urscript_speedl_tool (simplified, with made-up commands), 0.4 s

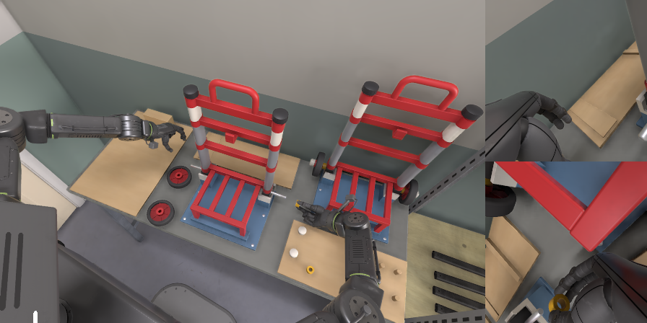R 195 812 377, -87 3 49, 15 97 20, 15, tips 13 23 104, 21 50 106, 5 52 105, -8 36 47, -18 35 42. L -244 756 597, 19 98 -1, -60 11 -80, 51, tips 13 -8 104, 20 -71 106, 5 -72 105, -9 -34 55, -18 -33 50. Base. Camera 890, 0 83 56, 100 0 0

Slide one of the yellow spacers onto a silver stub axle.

right: speedl(in_tool([0.002, 0.005, 0.056, 0.13, 0.02, 0.00]), a=5)
right: rq_move(252)
right: set_thumb([-0.003, -0.011, 0.002])
right: set_index([-0.001, 0.003, 0.002])
right: set_middle([0.001, 0.006, 0.002])
right: set_ring([0.000, 0.000, 0.000])
right: set_little([0.000, 0.000, 0.000])
left: speedl(in_tool([0.000, 0.000, 0.000, 0.00, 0.00, 0.00]), a=5)
left: rq_move(93)
left: set_thumb([0.000, 0.000, 0.000])
left: set_index([0.000, 0.000, 0.000])
left: set_middle([0.000, 0.000, 0.000])
left: set_ring([0.000, 0.000, 0.000])
left: set_little([0.000, 0.000, 0.000])
set_base([0.000, 0.000, 0.000])
